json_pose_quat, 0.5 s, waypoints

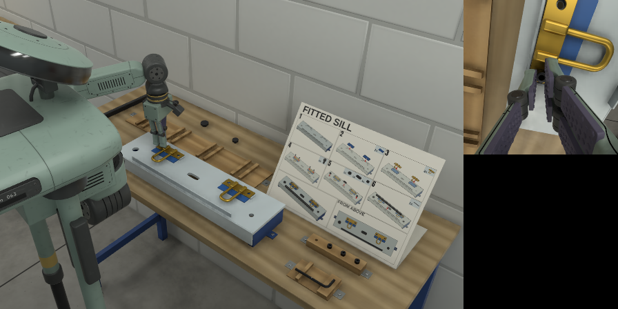R 552 221 92, 0 0 -100, -93 -38 0, 8. Base. Camera -156 -898 976, 54 60 -59, 75 -67 1
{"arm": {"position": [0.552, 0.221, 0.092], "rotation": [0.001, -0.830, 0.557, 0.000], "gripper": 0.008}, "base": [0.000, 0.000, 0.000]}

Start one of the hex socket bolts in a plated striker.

{"arm": {"position": [0.551, 0.219, 0.090], "rotation": [0.001, -0.383, 0.924, 0.000], "gripper": 0.000}}
